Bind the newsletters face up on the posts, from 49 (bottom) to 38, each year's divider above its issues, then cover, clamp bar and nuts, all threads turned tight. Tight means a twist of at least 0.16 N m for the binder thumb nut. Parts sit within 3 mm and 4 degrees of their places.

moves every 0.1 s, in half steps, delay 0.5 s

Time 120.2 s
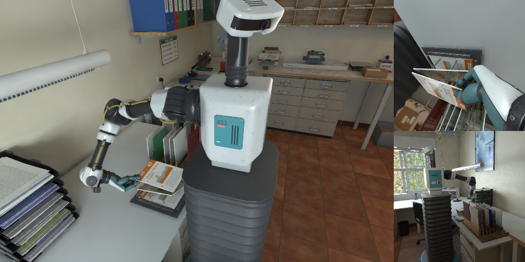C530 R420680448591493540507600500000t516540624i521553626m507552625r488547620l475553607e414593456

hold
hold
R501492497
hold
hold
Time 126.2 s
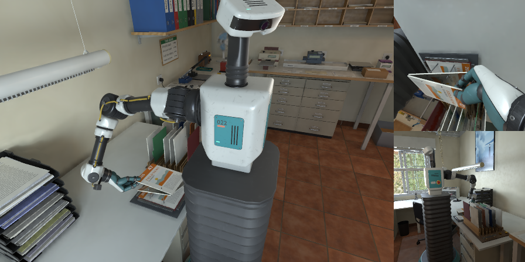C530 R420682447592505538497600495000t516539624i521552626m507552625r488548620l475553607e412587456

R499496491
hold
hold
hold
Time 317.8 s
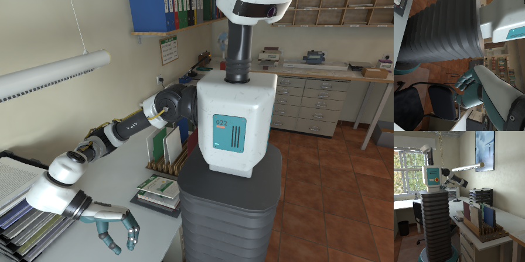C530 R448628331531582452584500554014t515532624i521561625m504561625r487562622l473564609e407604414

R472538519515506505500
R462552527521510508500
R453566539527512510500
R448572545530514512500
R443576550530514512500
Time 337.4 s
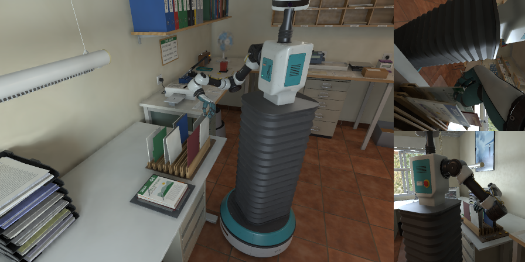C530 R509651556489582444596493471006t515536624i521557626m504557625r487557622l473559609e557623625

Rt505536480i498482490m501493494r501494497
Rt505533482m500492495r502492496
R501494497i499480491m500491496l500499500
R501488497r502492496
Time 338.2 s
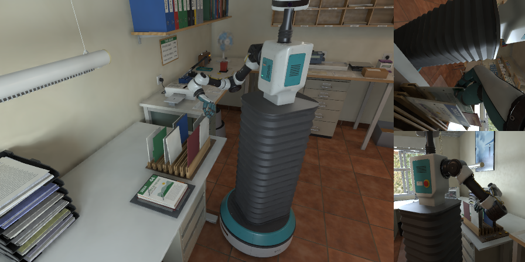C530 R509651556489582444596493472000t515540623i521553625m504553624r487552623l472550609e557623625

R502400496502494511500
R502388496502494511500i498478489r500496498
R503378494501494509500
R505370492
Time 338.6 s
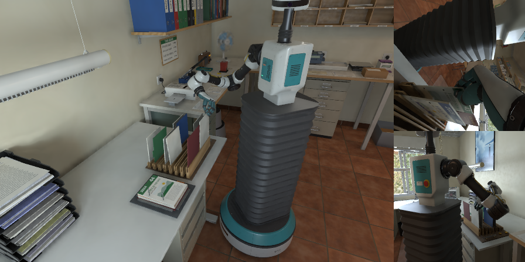C530 R509646556488582444596495473000t515540623i521553626m503553625r488552622l472549609e555621626

R508368493501498502500
R506370494
R506378494500502500500
R502390492497510499500
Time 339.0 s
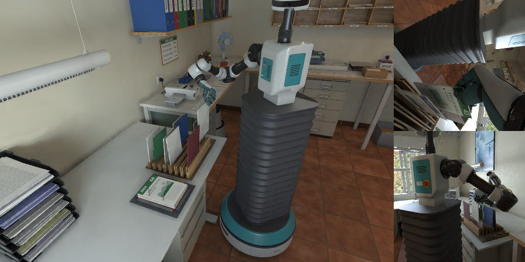C530 R509626556484582445597503477000t516540623i521553626m503552624r488549621l472549609e548609634

R497404490495522496500
R491414484491534493500
R483430480489544490500
R475448473486552488500t502532483r501496498
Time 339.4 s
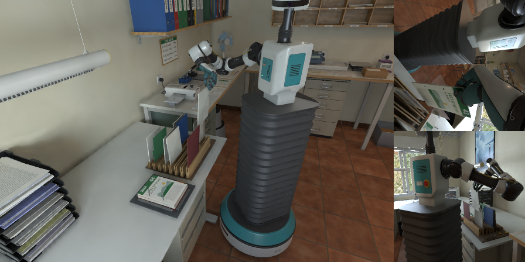C530 R510601555483582446597505478000t516540623i522553626m503552624r487550621l472549609e539595637

R468464470486552488500
R466480466485548490500
R471490471487538494500
R477496477491526496500
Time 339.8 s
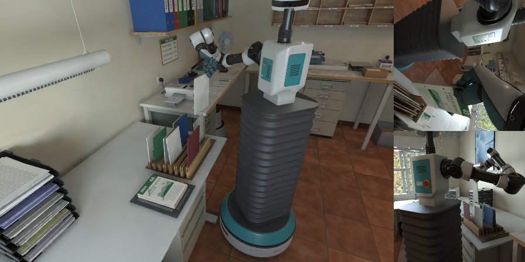C530 R509583553477581446592501461000t516540623i522553626m503552624r487550621l472549609e534586637

R486496485495516499500
R494496490496506500500
hold
Rt501531484m501493497
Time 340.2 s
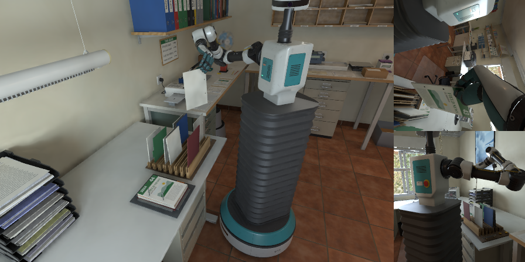C530 R503577548465579449574490434000t516540623i522553626m503552625r488550621l472549609e537581642

hold
hold
hold
R499498494
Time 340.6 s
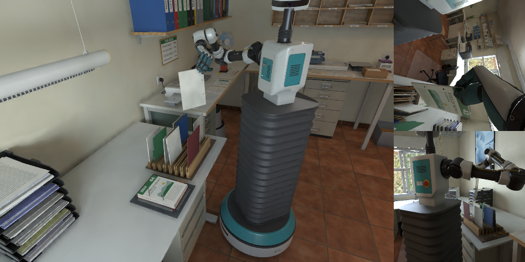C530 R500577546462577450567486427000t516540623i522553626m503552625r488550621l472549609e538580643

hold
hold
hold
R501496495
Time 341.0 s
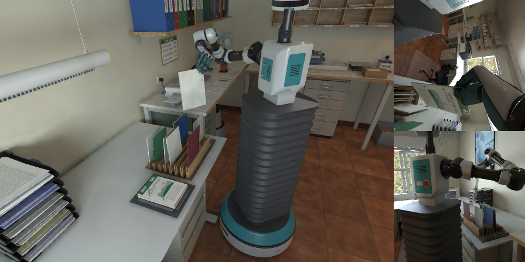C530 R500577546462577449567486427000t516540623i522553626m504552625r488550621l472549609e539580643

hold
Ri497478489l499506500
hold
Rl500506500
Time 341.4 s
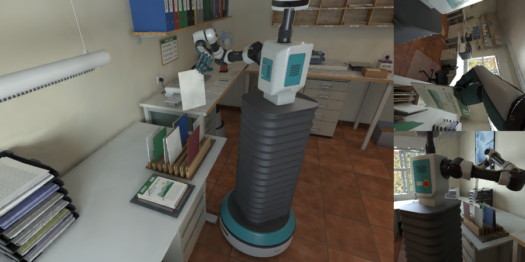C530 R500577546462577449567486427000t516540623i522553626m504552625r488550621l472549609e538581643

Rl502501499
Rl503499498
Rl502498498
hold
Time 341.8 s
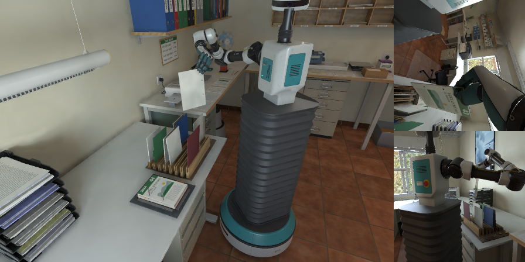C530 R500577546462577449567486427000t516540623i522553626m504552625r488550621l472552609e538581642

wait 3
B502503502
B507510510
B514521520
B521533530
B526543538
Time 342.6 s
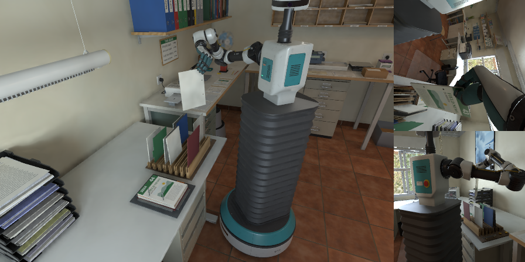C530 R500577546462577449567486427000t516540623i522553626m504552625r488550621l474553607e538581642

B531550544
B534554549
B534555550
B533555549
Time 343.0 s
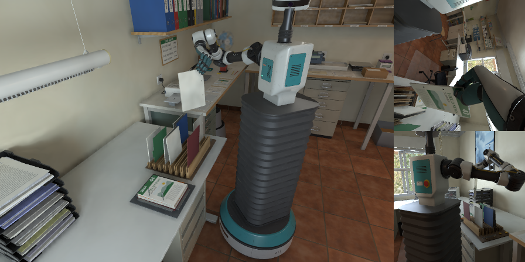C530 R499577540463577448569486429000t516540623i522553626m504552625r488550621l474553607e533581635

B530550545
B526543539
B521534531
B514523521
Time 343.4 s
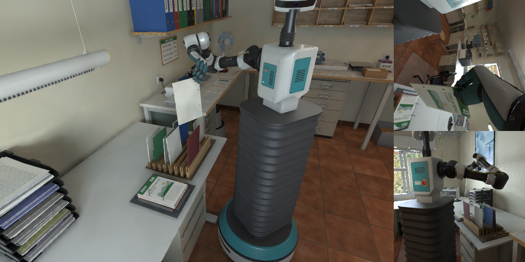C530 R494577502470577444578486438000t516540623i522553626m504552625r488550621l474553607e516582603

B507511511
B504502504
B506498504
B511498508
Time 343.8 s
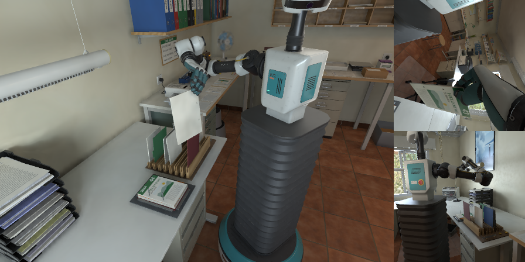C530 R494577464477577441585486449000t516540623i522553626m504552625r488550621l474553607e504580569

B516499512
B522499516
B527499520
B532499524
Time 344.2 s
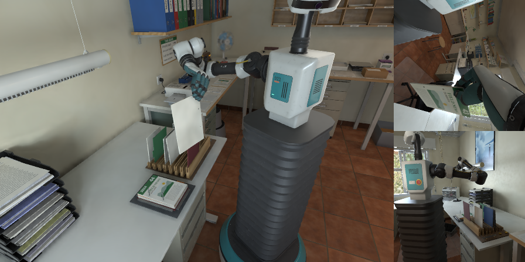C530 R495577453480577440587486453000t516540623i522553626m504552625r488550621l474553607e501579559

B535498527
B539498530
B542498533
B545498535
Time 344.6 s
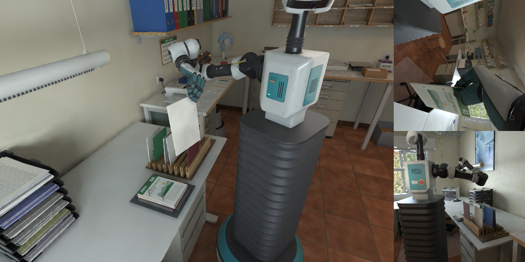C530 R491577448482577439588486455000t516540623i522553626m504552625r488550621l474553607e492582550

B549498538
B551498539
B553498540
B554498541
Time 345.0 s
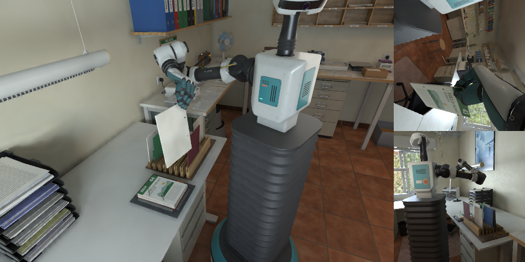C530 R481577431486577438592486463000t516540623i522553626m504552625r488550621l474553607e475581534

B553498541
B554498542
B553498540
B552498540
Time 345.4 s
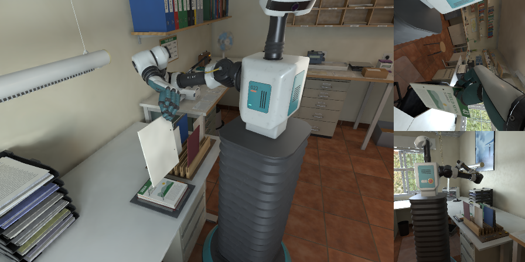C530 R470577407493577437595486473000t516540623i522553626m504552625r488550621l474553607e453581509

B549498538
B548498537
B546498535
B543498533
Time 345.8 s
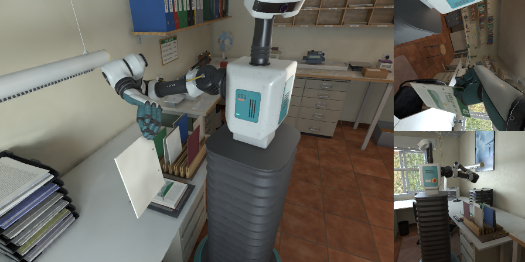C530 R461577379501577436598486484000t516540623i522553626m504552625r488550621l474553607e431581478

B538498529
B534498526
B530498523
B526499520
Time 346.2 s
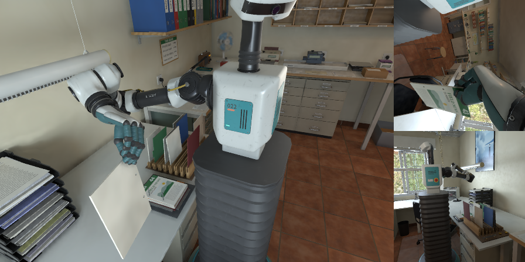C530 R455577352508577437599486495000t516540623i522553626m504552625r488550621l474553607e415581447

B521499517
B516499512
B512499509
B507500505
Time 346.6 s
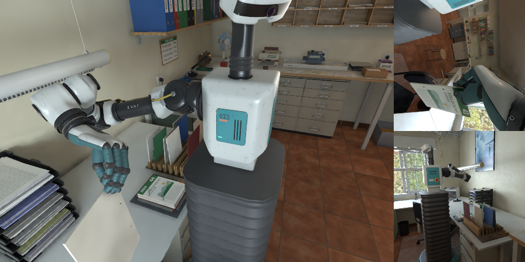C530 R453577330514577438599486504000t516540623i522553626m504552625r488550621l474553607e404581422

hold
hold
hold
hold
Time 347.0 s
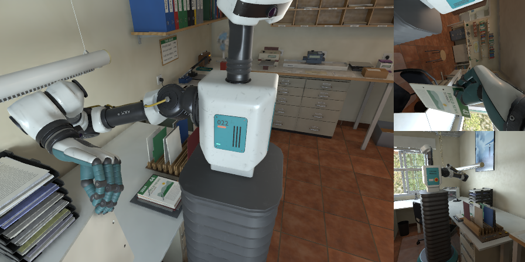C530 R454577319516577439599486509000t516540623i522553626m504552625r488550621l474553607e400581409

hold
R492512498506502499500
R487524501512506497500
R478542506524512497500
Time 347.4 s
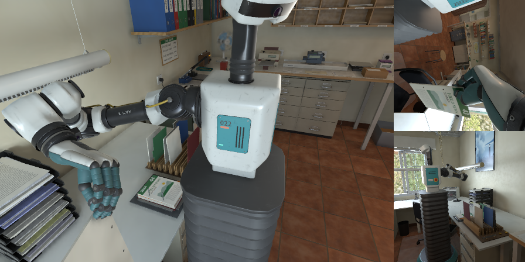C530 R454577317517577439599486510000t516540623i522553626m504552625r488550621l474553607e399580406

R472558512533516497500
R466576518542522496500
R462586522548524495500
R462588530552526497500
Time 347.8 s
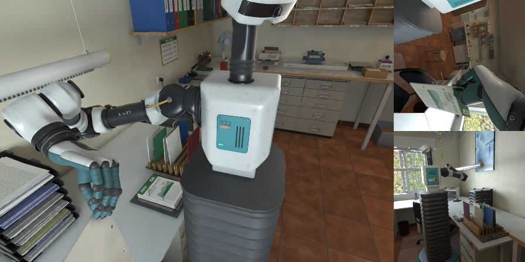C530 R453577317517578440599486509000t516540623i522553626m504552625r488550621l474553607e399581406

R462586534554526496500
R465586539553528499500
R467584543553526499500
R468580549552526502500
